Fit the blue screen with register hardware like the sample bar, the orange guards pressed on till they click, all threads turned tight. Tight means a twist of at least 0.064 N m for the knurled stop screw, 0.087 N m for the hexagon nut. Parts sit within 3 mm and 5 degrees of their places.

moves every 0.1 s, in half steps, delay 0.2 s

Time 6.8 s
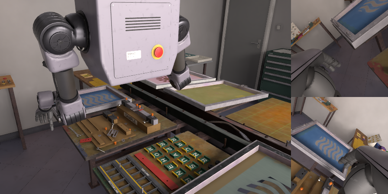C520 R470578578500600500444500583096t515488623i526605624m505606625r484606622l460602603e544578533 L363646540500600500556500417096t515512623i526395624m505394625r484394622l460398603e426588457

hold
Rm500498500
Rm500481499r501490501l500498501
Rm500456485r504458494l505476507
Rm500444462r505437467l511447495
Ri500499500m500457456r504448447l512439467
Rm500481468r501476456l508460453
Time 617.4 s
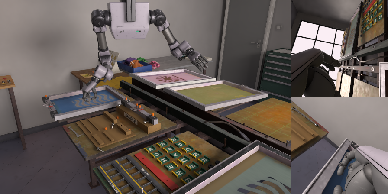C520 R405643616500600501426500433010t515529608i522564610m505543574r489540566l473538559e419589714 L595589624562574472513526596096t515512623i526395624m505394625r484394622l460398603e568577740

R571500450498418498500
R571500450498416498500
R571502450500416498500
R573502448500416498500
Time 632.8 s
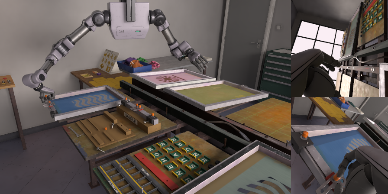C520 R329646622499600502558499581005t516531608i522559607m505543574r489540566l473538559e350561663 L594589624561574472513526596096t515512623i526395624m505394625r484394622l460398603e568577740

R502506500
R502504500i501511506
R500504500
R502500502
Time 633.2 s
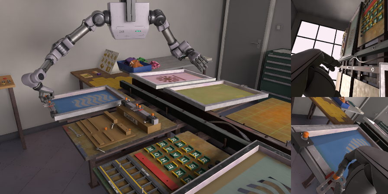C520 R329645621500600501558500581007t516531608i522562612m505543574r489540566l473538559e349560662 L594589624561574472513526596096t515512623i526395624m505394625r484394622l460398603e568577740

R504498504i501508503
R504498504i501506501
Ri500502500
Ri500496497
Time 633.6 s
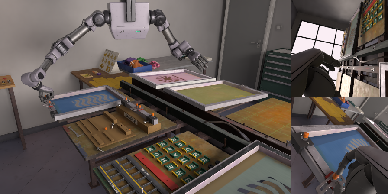C520 R328644621500600500558500581010t516531608i523568615m505543574r489540566l473538559e348559662 L594589624561574472513526596096t515512623i526395624m505394625r484394622l460398603e568577740

Ri499492496
Ri500493496
hold
R498502500
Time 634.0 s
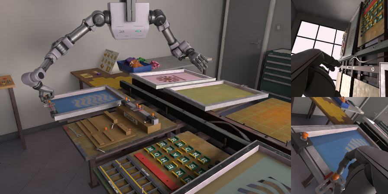C520 R329644621500600500558500581009t516531608i523567612m505543574r489540566l473538559e348559663 L595589624561574472513526596096t515512623i526395624m505394625r484394622l460398603e568577740

Ri500499499
hold
hold
hold
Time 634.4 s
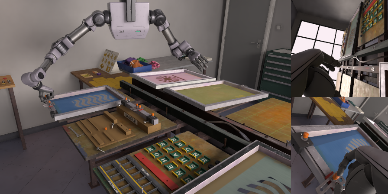C520 R328644621500600500558500581007t516531609i522563610m505543574r489540566l473538559e348559663 L595589624561574472513526596096t515512623i526395624m505394625r484394622l460398603e568577740

R502480496500502500500t500498500i500502500
R511462491500504500500
R537466473500512500500t500498500
R568486454500520500500
R590498440500526498500
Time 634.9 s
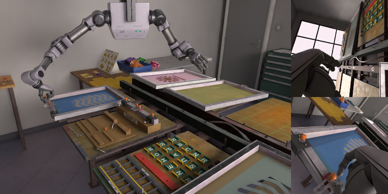C520 R329640621499600500559500581009t516530608i522564609m505543574r489540566l473538559e346556664 L595589624561574472513526596096t515512623i526395624m505394625r484394622l460398603e568577740

R592500436500528498500
R592500434500530500500
R594500434500530500500
R594500436500528500500
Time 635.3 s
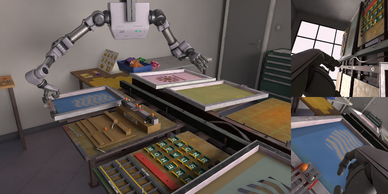C520 R345638610500600500572500570010t516529608i522564610m505543574r489540566l473538559e349559661 L595589624562574472513526596096t515512623i526395624m505394625r484394622l460398603e568577740

R594500436498528500500
R594502434498528500500
R594500434500530498500
R592500436500528498500
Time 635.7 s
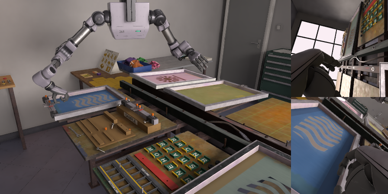C520 R364638596499600500585500553010t516529608i522564610m505543574r489540566l473538559e357568655 L595589624562574472513526596096t515512623i526395624m505394625r484394622l460398603e568577740

R594500434500528500500
R594500434498528500500
R592500436498528500500
R592500436500530500500
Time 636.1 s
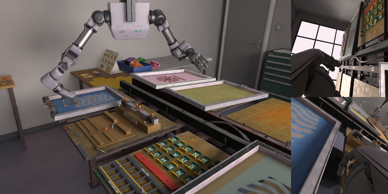C520 R384639583500600501594500535010t516529608i522564610m505543574r489540566l473538559e370575648 L594589624562574472513526596096t515512623i526395624m505394625r484394622l460398603e568577740

R594500436500528500500
R592500436498528500500
R592500436498528500500
R592500436498528500500
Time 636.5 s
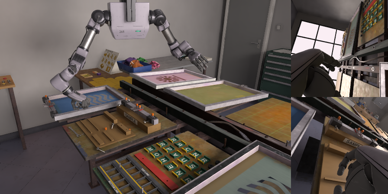C520 R403639569500600501599500515010t516529608i522564610m505543574r489540566l473538559e385580641 L595589624562574472513526596096t515512623i526395624m505394625r484394622l460398603e568577740

R592500436500528500500
R594500436500528500500
R592502436498528500500
R584510441498526502500
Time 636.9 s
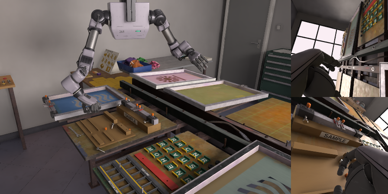C520 R422639556500600501600500495010t516529608i522564610m505543574r489540566l473538559e401580633 L595589624562574472513526596096t515512623i526395624m505394625r484394622l460398603e567577740

R568522454498522502500
R541534472498514500500
R515540489
R498528500
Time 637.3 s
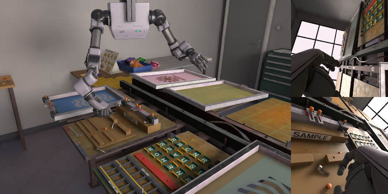C520 R440641544500600501597500477010t516529608i522564610m505543574r489540566l473538559e416576625 L595589624562574472513526596096t515512623i526395624m505394625r484394622l460398603e568577740

hold
hold
hold
hold
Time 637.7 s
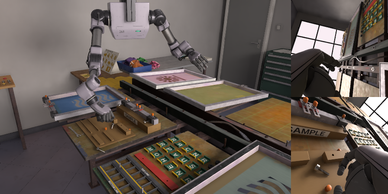C520 R442646543500600500597500474010t516529608i522564610m505543574r489540566l473538559e418574623 L595589624561574472513526596096t515512623i526395624m505394625r484394622l460398603e568577740

R498502500
R500516500
R500530500
R500538500
R500538498
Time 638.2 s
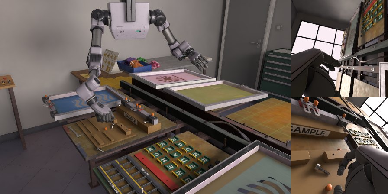C520 R441647543500600500597500474010t516529608i522564610m505543574r489540566l473538559e418574622 L595589624561574472513526596096t515512623i526395624m505394625r484394622l460398603e568577740

R500530498
R500522500
hold
hold
